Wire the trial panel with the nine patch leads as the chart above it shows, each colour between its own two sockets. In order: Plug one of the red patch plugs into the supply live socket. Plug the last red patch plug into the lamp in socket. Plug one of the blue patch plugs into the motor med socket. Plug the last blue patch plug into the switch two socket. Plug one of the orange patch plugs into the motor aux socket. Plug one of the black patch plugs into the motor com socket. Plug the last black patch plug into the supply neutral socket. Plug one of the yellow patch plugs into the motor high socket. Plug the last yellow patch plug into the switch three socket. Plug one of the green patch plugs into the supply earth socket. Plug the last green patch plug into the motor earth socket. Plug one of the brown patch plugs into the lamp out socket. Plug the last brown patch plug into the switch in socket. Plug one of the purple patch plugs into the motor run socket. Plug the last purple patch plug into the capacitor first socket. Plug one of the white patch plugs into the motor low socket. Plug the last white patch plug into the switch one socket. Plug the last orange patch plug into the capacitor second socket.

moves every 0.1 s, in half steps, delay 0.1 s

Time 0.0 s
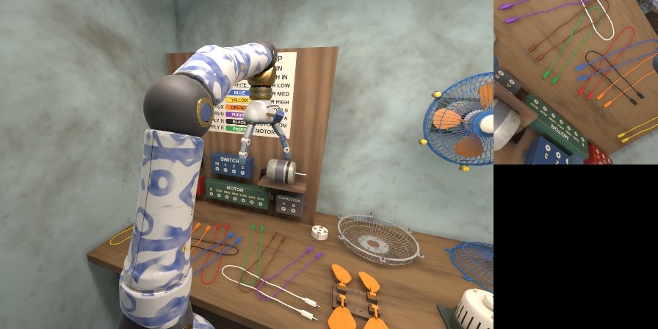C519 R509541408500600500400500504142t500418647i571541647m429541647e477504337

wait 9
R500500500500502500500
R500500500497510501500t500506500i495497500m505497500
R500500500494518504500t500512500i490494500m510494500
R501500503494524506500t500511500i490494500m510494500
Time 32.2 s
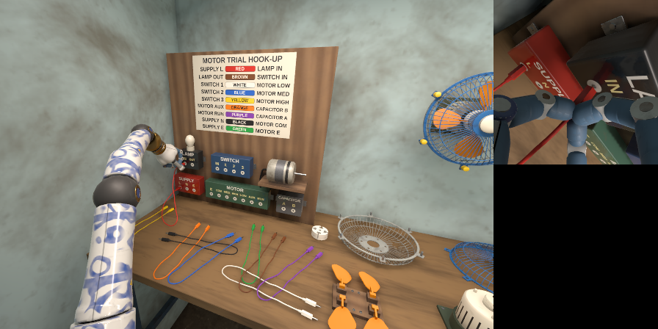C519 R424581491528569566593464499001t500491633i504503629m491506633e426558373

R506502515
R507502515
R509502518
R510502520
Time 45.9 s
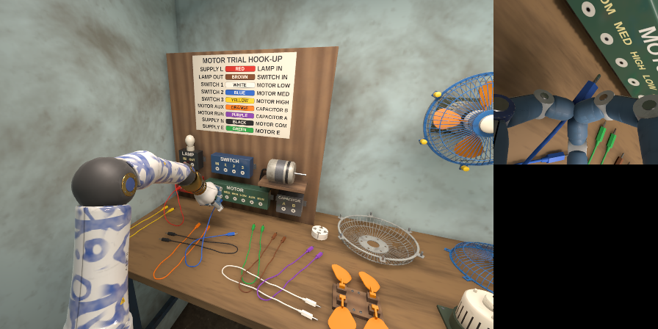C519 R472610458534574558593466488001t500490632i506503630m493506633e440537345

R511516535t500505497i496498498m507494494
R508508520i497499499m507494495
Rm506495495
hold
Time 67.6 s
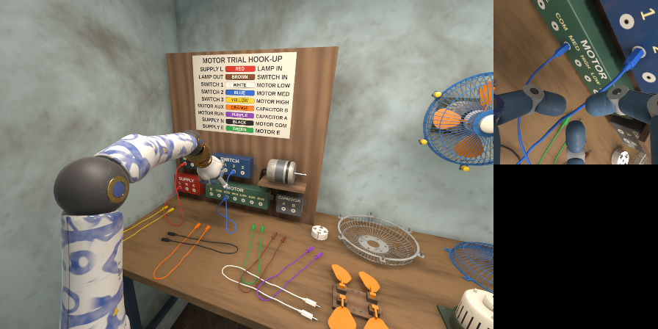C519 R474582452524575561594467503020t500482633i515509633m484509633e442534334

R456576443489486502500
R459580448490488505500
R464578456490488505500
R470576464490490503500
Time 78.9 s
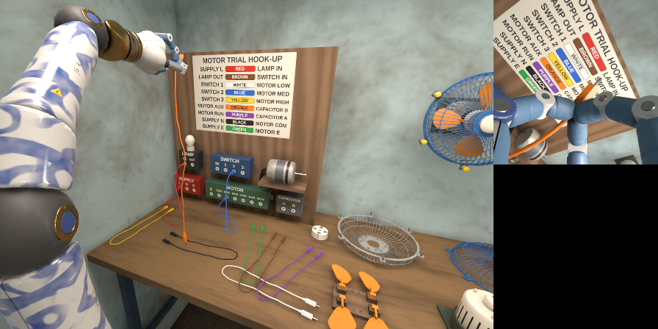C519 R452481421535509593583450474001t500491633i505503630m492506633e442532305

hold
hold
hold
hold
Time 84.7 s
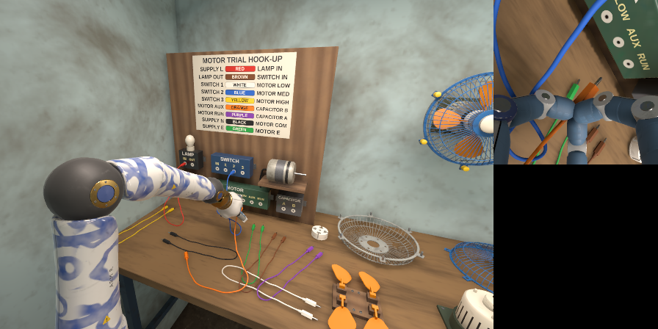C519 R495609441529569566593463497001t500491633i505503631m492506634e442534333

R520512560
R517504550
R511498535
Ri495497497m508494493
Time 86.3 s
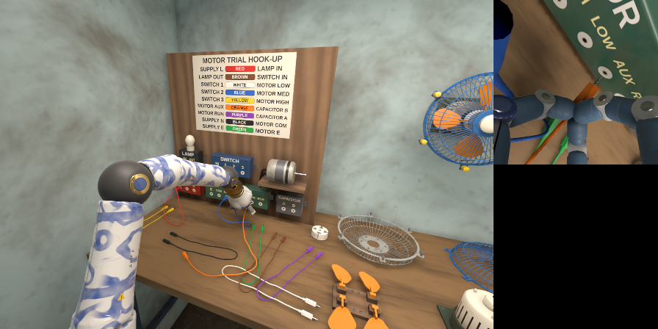C519 R502614458527578557595468498001t500491633i505503631m492506634e442543356

R504498508
R503500510
R503500510
R503500510
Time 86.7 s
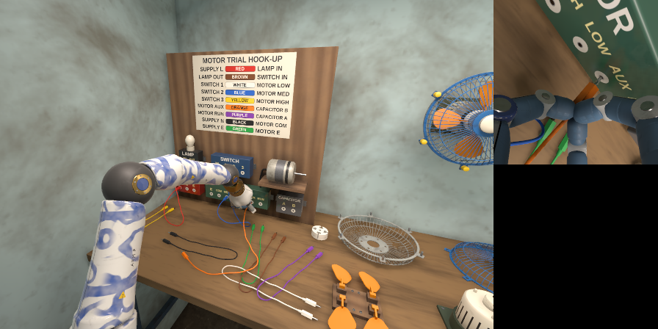C519 R502613459527578556595468498001t500491633i505503631m492506634e442544358

R504500508
R504500508
Rt500507495i495497497m508494493
Ri494497496m509493493
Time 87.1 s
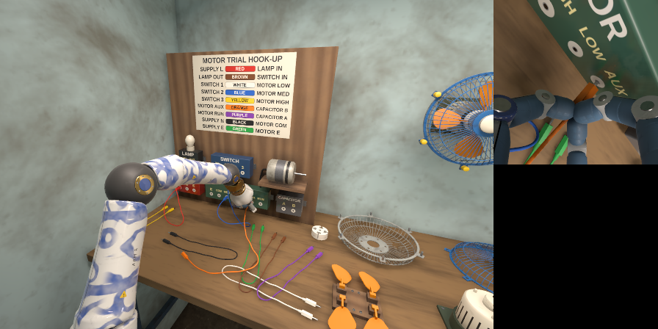C519 R503613461527578556595469498001t500491633i505503631m492506634e443545359

Rt500508495m509493492
hold
Rt500510493i491495494m512492490
R499500502505500498500t500516487i484490485m520487480
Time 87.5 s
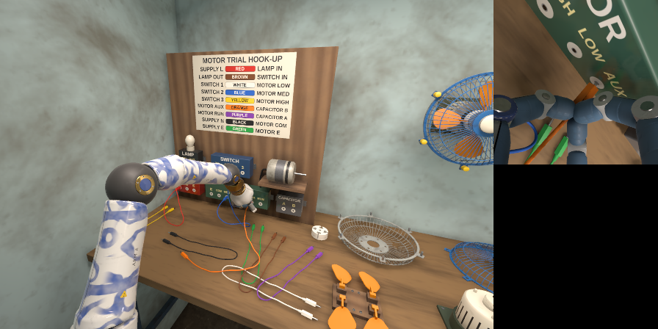C519 R503613461527578556595469498001t500491633i505503631m492506634e443545359

R499502502513500494500t500522480i477486474m527483468
R503502503515500493500
R504500506517500493500t500523479i477486474
R503498510517500493500
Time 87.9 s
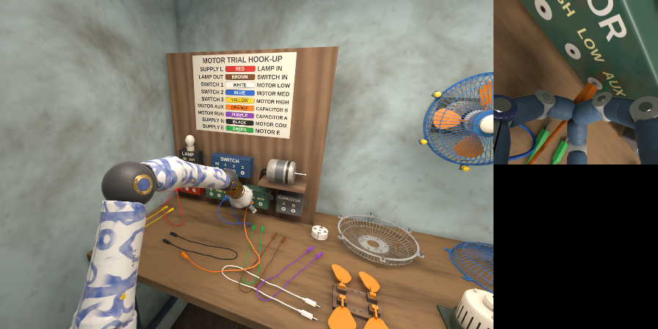C519 R503614461530572563594465495000t500491633i504503630m492506634e443543357

R503498510515500493500
R505500510508500494500
R504498512
R506498515
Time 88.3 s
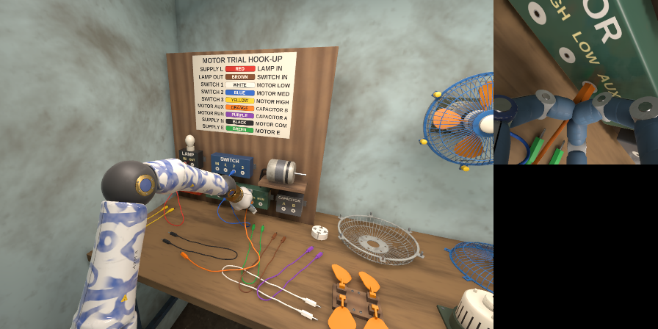C519 R504613462533565568592462492000t500491633i504503630m492506634e445542354

R506498515
R507498515503500499500
hold
R506498515
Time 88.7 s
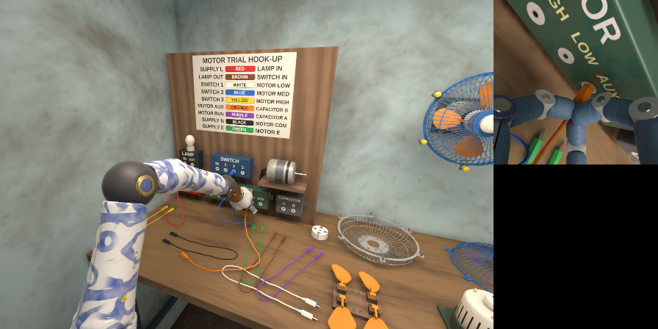C519 R504613463533565569592462492000t500491634i503503630m491506634e445542355

hold
hold
R504498518
R506496521
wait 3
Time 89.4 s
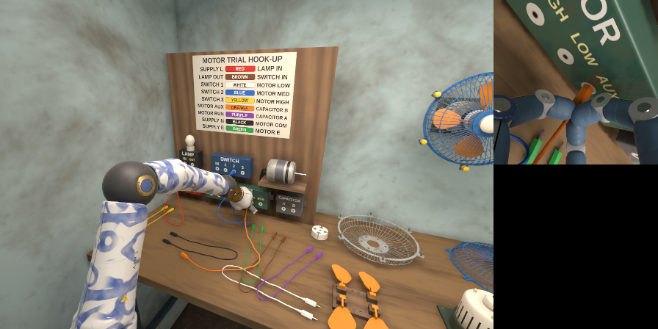C519 R504613463533565568592462492000t500491633i503503629m491506634e445542355

hold
hold
hold
hold
hold
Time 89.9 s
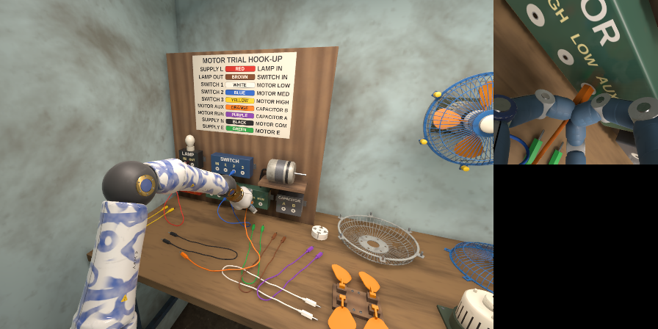C519 R504613463533565568592462492000t500491633i503502629m490505634e445542355

hold
hold
hold
hold
hold
hold
hold
hold
R506498519
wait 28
R503498510i479487476
R499498502t500519484i483489482m525486474
R498498499t500507493i496497495m512493489
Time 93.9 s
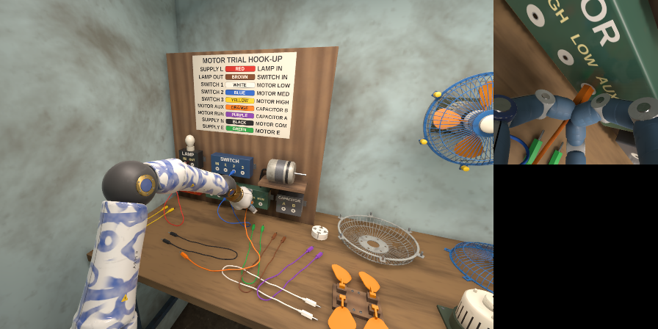C519 R504613463533565569592462492000t500491633i503503629m490506634e445542355

R499498497t500496498i508504502m499500497
Rt500494499i511505503m496502498
R498494495t500494500m494502499
R490494480497498501500m495502500
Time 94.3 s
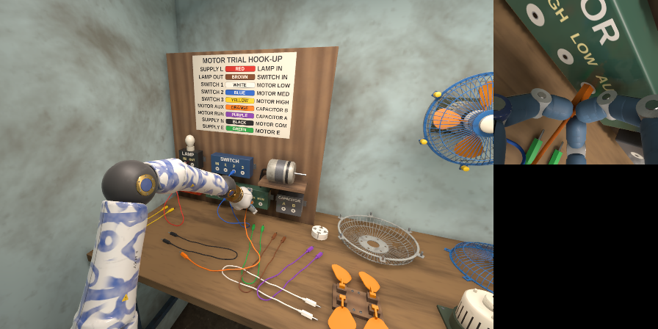C519 R503613463533564569592462492009t500487632i510506631m489507632e445542354

R483494464497496501500m498501501
R472492452492492504500
R463486447487486506500t500497500i503502500m498501500
R453480446481476506500
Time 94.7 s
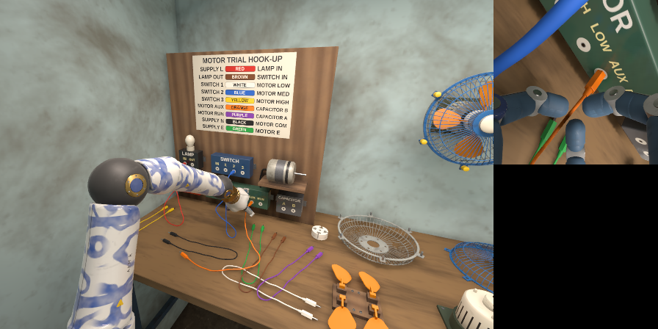C519 R499611454529567568593463497016t500484633i514508633m486508633e444538347

R444476447474464508500t500497500
R436474451470456507500m499501500
R430474457468450506500
R428478465470446502500
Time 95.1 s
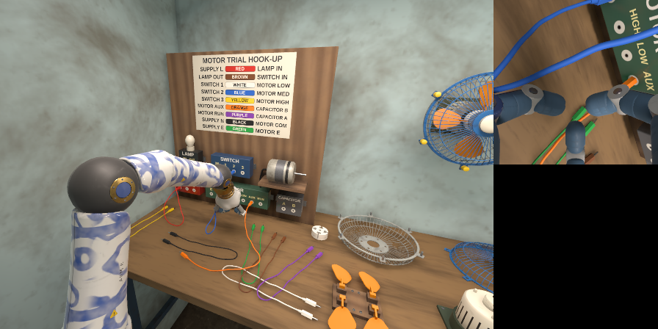C519 R486607443508580560591469528021t500481632i516509633m484509632e445534336

R429482472472446501500
R426486475473444497500
R425492479476442496500
R424498480480440495500
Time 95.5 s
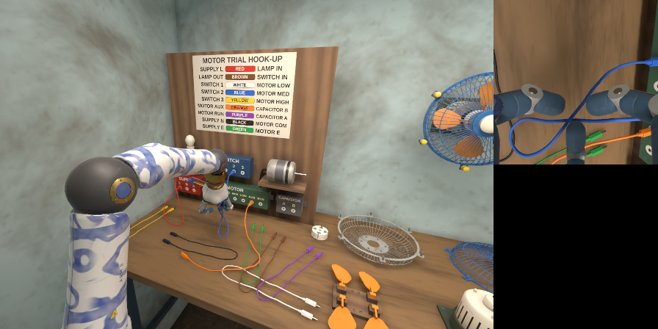C519 R472603437491589545575476562022t500481632i516509633m484509632e445534335

R424504482487440495500
R421510484491438497500
R423518484492440497500
R429526486496446499500
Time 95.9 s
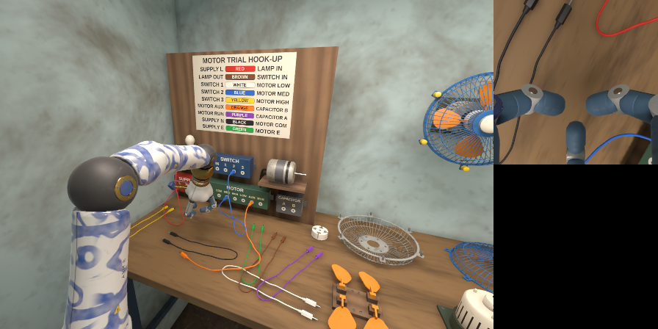C519 R453605432477594527534482592022t500481632i516509633m484509632e444535338

R436534489499452502500
R446540492501462504500
R459542497502472505500
R471540499502482505500
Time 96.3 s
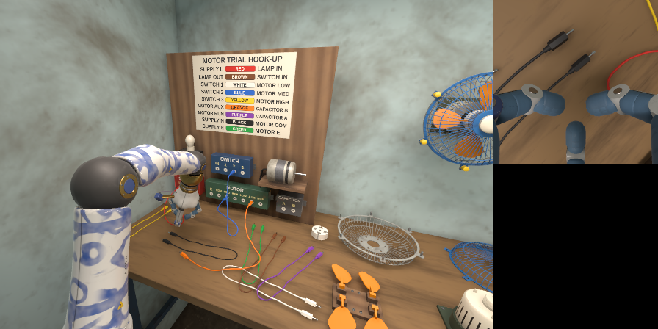C519 R440612430469593518503482598022t500481632i516509633m484509632e442536340

R483534501501490503500
R491520501
R496506501
hold
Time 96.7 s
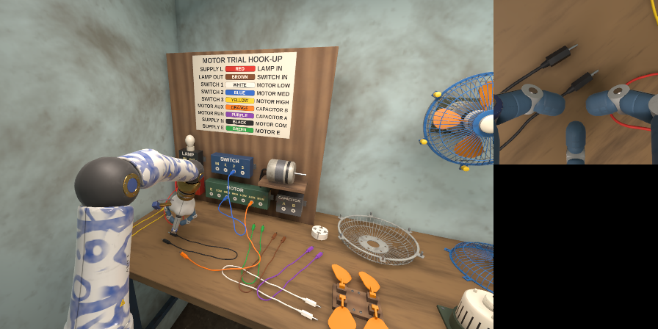C519 R436618430466593516497482598022t500481632i516509633m484509632e442536343

hold
hold
hold
hold
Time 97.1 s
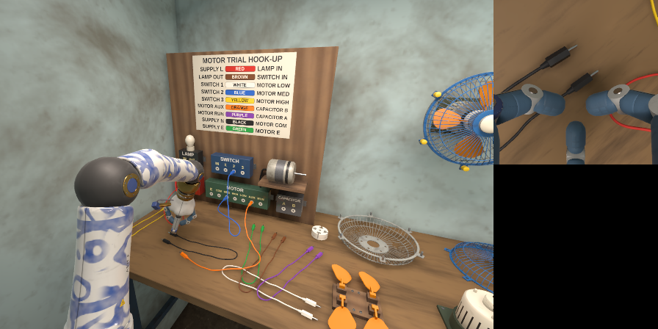C519 R436618430466593516497482598022t500481632i516509633m484509632e442536343

R499508502502500505500
R499516504506498513500
R497524508509498518500
R495530509510500520500
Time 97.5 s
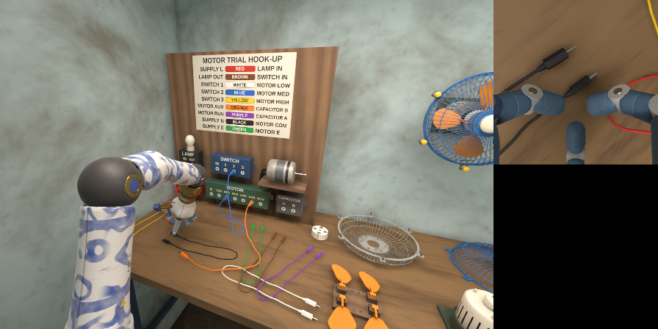C519 R436621431461590519497479598022t500481632i516509633m484509632e443537343

R490536509509500518500
R490538509507500515500e502510520
R492534506505500510500
R492528504504500506500
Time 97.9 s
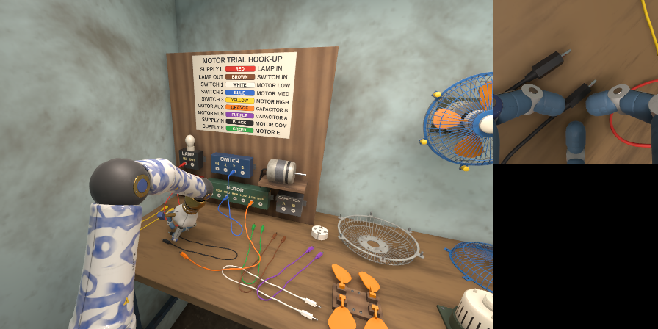C519 R433628433450583524501473596022t500481632i516509633m484509632e445538347

R497520503
R499514502
R500508500
Rt500505501i496498500m504498500
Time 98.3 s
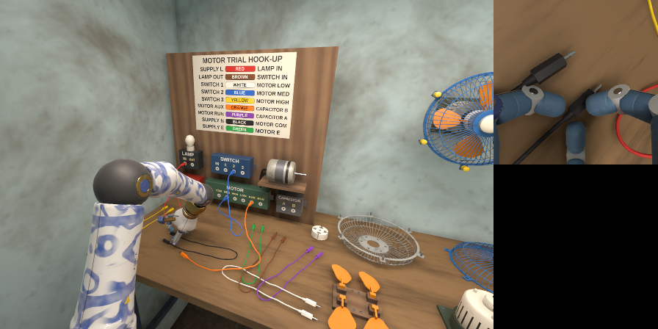C519 R433631433449582525501472596021t500482632i516509633m484510632e445539349

hold
R499508502i496498500
Rt500504500i496497500m504497500
Rt500504500i496497500
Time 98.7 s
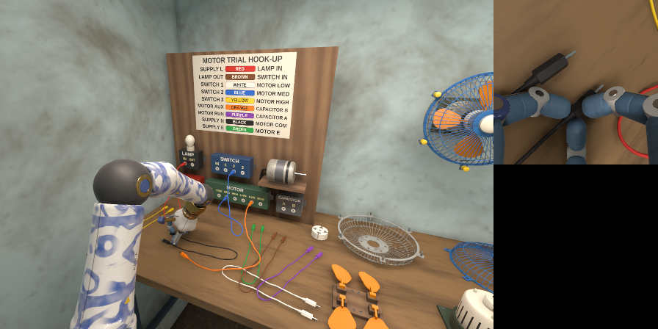C519 R433632433449582524501472596013t500486632i513507633m488508632e445539349

Ri496497500m504497500
Ri499500500m499500500
Rt500501499i497499498m502498498
Rt500502498i495497496m504497496
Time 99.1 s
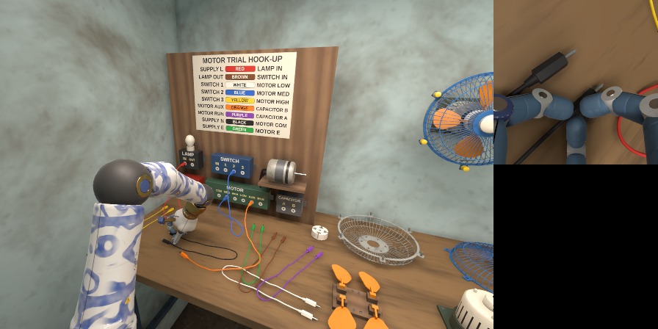C519 R433632433449582525501472596009t500489632i512506633m489507633e445539349

hold
R499504502i496498498
R499500502i498499500
R499496502
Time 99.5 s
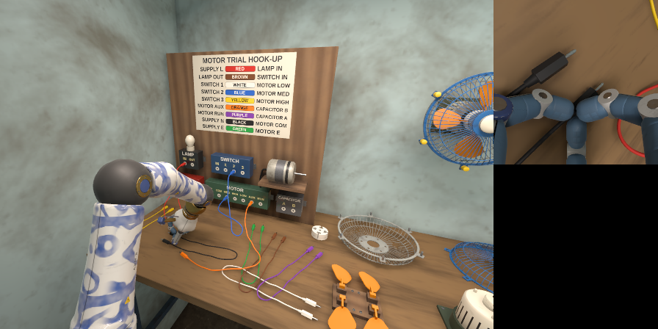C519 R433632433449582525501472596006t500489631i509505630m490507632e445539349

R497490501i500500501
R500482500i501501502
R501476498m502497498
R501470498t500502499i500500501
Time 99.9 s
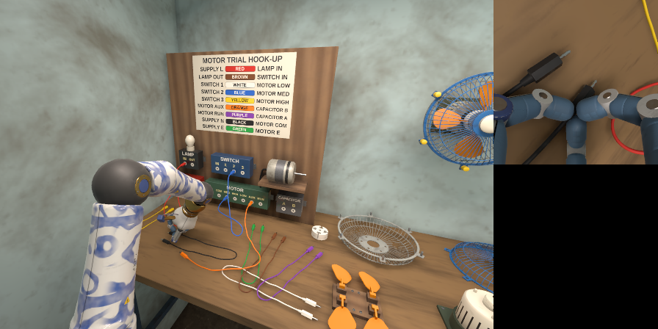C519 R433629433449582525501472596005t500489631i509505631m491506631e445539348

R500462500i499499500
R500466500m502498499
hold
R500496500
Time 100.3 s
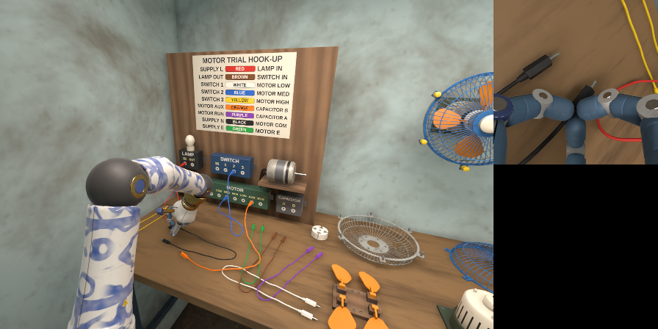C519 R433622433449582525501472596005t500489632i509505632m490506632e445538345

hold
hold
R501478503498504499500t500504498i498498498m504497497
R505458504499508497500
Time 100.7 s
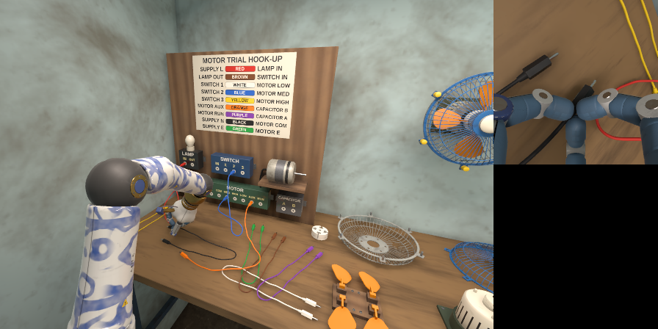C519 R433622433449582525501472596005t500489632i509505632m491506632e445538345

R508444507498518495500m505496497
R514444513494528492500
R519448517494538492500t500504497
R525456521494546494500t500504498i496499498m505497496
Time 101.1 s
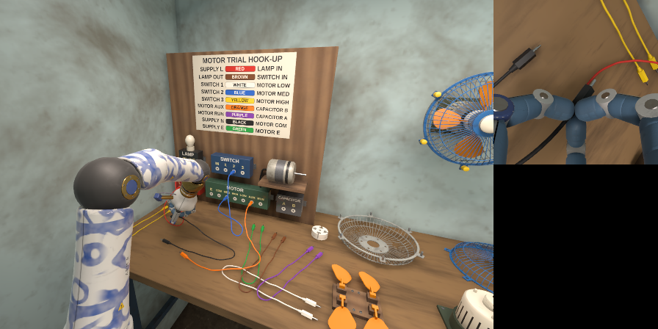C519 R435611436457585530516474595004t500490632i508503631m491506632e444536341

R528466522495552496500t500503498i497500499m504497497
R529472527499556497500
R530482525503556499500t500504498i497499499m505496496
R531490527504556501500t500505497i496498498m506495495
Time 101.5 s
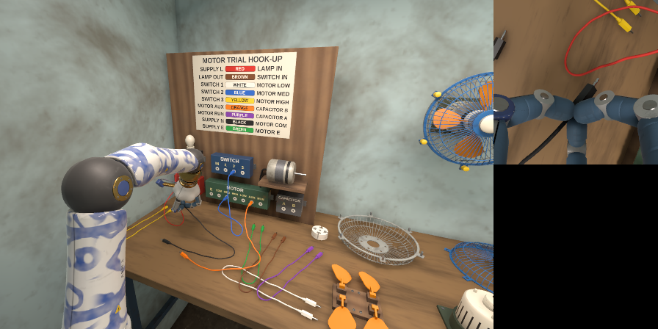C519 R442604441474587541550476583002t500490632i506503630m492506632e442535337

R530496529508556503500m507495495
R532502530512556502500t500506496i495497497m508494494
R532508530514554503500
R533512534516554501500
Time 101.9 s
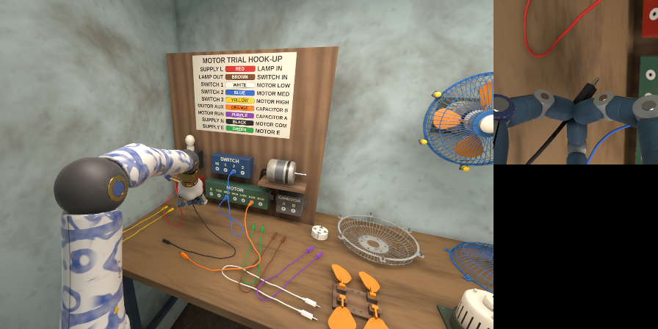C519 R449603448492584554579473555001t500490632i506503630m492506632e441534335

R529518538520552498500
R529522539522546497500
R528526541520540496500e459512533
R529526544519534494500
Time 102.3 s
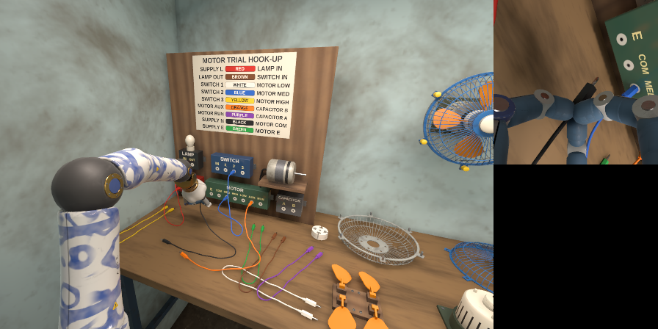C519 R455606455511577563592468523001t500490632i505503630m492506633e437535338

R524526546517526493500
R524526548515520494500
R521524545508512496500
R517518536503506497500
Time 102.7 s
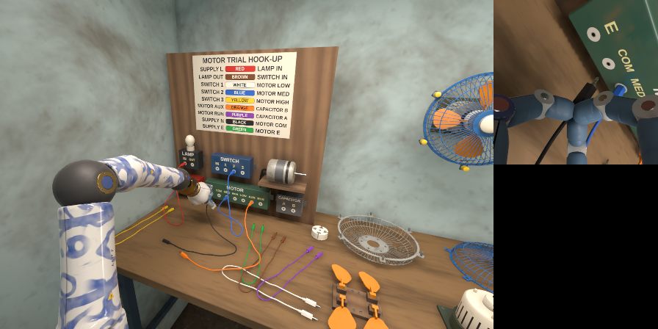C519 R462612466527568568593464499001t500490632i505503630m492506633e428540348

R512510521t500505497i496498498m507495495
Ri498499499m505496496
hold
Ri497499499
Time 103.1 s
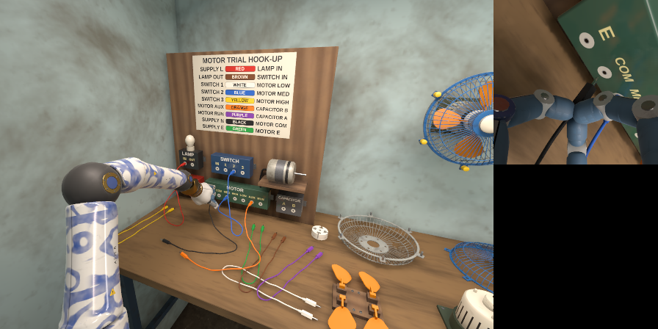C519 R464614470529567568593463497001t500490632i505503630m492506633e427543353

hold
R501498503497504501500
R504496506492506504500
R506498508490508505500
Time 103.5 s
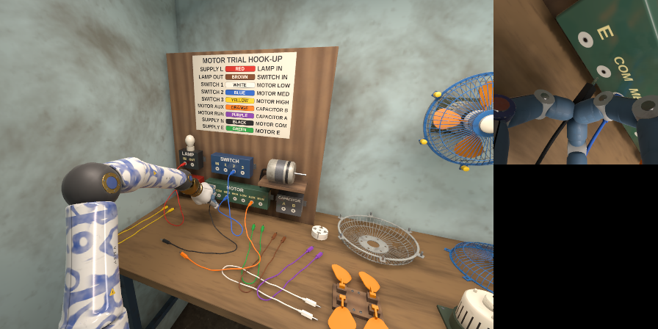C519 R464614471530568567593463496001t500490633i505503630m492506633e426543354

R506498508490508505500
R504498508
R504498508
R504500508
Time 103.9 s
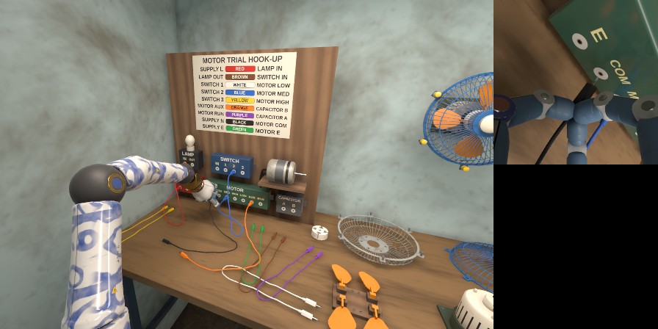C519 R465614472531573562594465494001t500490633i505503630m492506633e427545357

R503500510
R503498510
R503498510
R504500508
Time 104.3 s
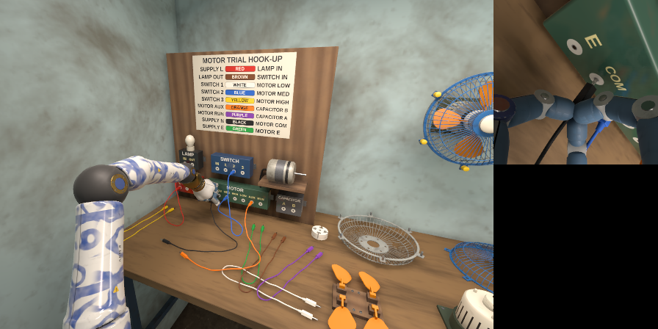C519 R465614474530573562594466494001t500490633i505503630m492506633e427546359

R504500508i497498498m507495495
Rt500506496i496498497m508494494
Ri495497497
R502500501
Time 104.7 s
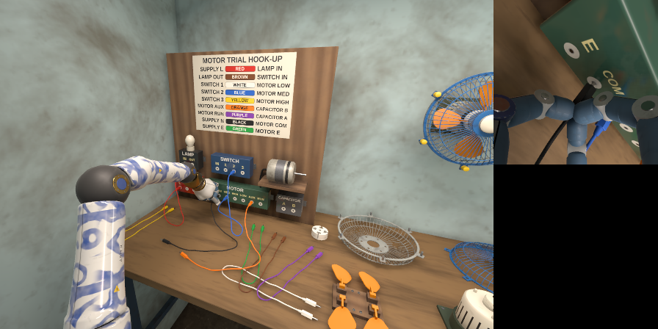C519 R466614475530573562594466494001t500490632i505503630m492506633e427547360

hold
Rt500509494i493496494m511492491
Rt500515488i485491486m519488481
R499500502t500521481i478487475m526484470
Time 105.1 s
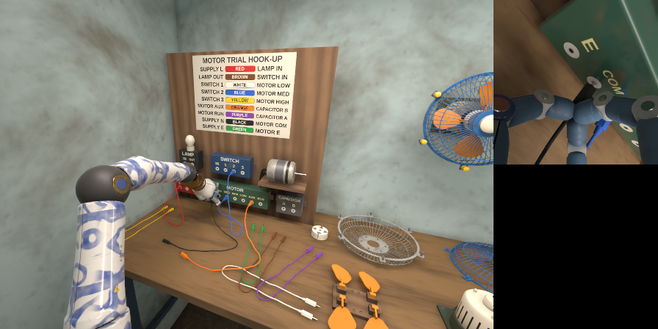C519 R466614475530572562594466494001t500490633i505503630m492506633e427547360

R501500504t500522481
R504500508i478487476
R505500510
R504500512
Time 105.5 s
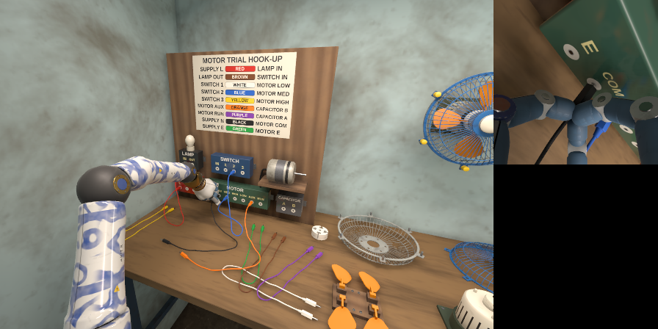C519 R466614476530573562594466494000t500491632i504503629m492506633e428547360

R506498513503502499500
R507498515
R507500515
R506500513
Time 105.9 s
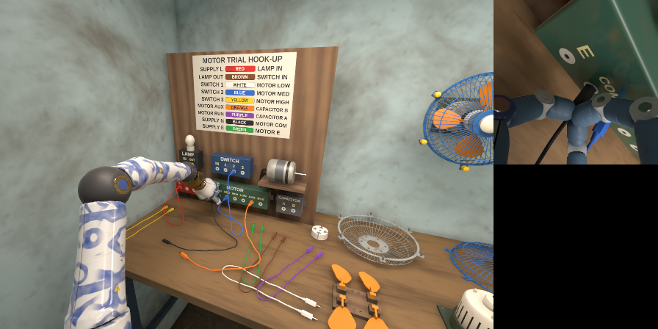C519 R466614477531572562594465493000t500491632i503503629m491506633e427548362

R507498515
hold
hold
R504500508i480487478
R502500501t500516487i486491486m521487479
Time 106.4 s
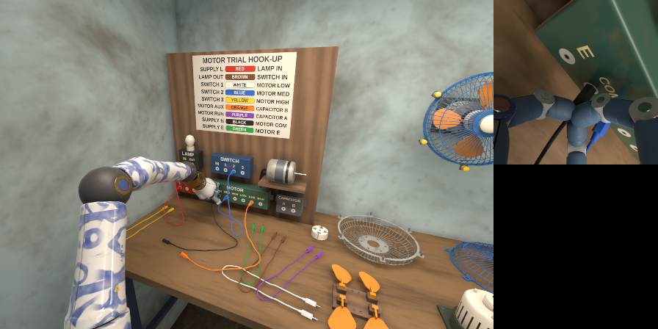C519 R466614477531572562594465494000t500491632i503503629m491506633e427548362

R503500499500500500500t500504495i499498497m508494492
R501500498t500495499i509504503m497501499
R501498498t500494500i510505504m495502500
R498494495
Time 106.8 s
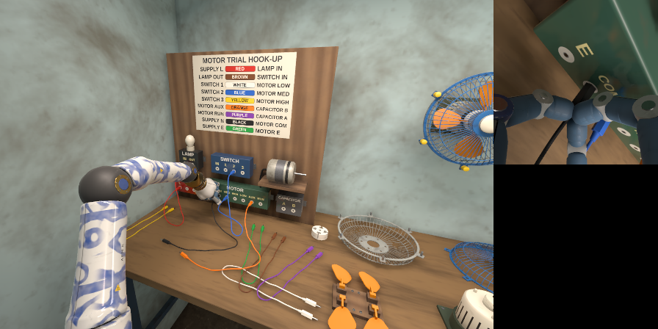C519 R466614477531572562594465494004t500489631i507504629m491506632e428548361

R493482483497496501500
R488472468495492502500
R482466454490486503500
R476464447483478507500t500498500i502502500m498501500
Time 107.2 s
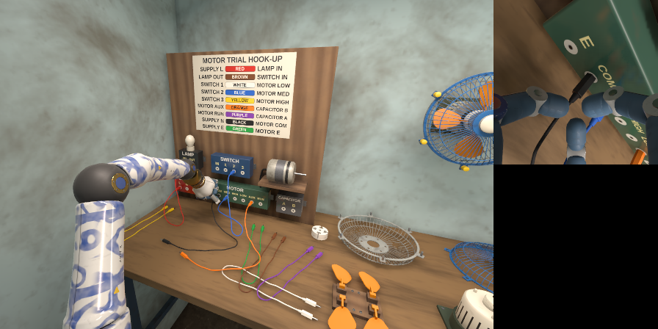C519 R464610472528574561594466498015t500485632i513507633m487508633e429545357

R473466438476466509500t500496500i503502500m497501500
R470470433472454507500t500497500i503502500
R465476429471446505500m498501500
R464484431472444503500
